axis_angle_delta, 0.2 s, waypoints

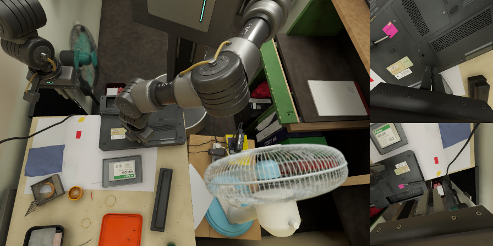R 476 -244 937, 0 -1 -100, 34 -94 0, 10. L 496 -16 779, 8 -5 -100, 31 95 -2, 5. Base. Camera 681 157 1529, -38 -3 -92, -32 94 10

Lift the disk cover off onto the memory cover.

right position: 0.0 0.0 0.0; gripper: 0.0
left position: 0.0 -0.3 0.4; rotation: -0.39 -0.78 -0.49 9.7; gripper: 0.6
base: 0.0 0.0 0.0
